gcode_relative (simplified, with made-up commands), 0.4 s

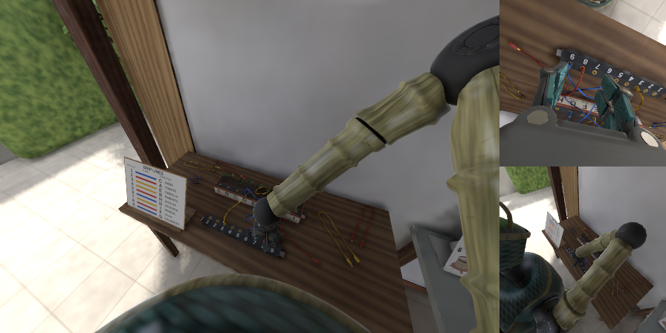R 447 97 204, 17 1 -98, -5 100 1, 60. Base. Head 23 42. Camera 127 33 863, 69 29 -66, 39 -92 0

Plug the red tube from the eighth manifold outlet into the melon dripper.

G91 G1 X9.7 Y-33.0 Z69.9 A-0.5 B10.9 C9.6 S59.8
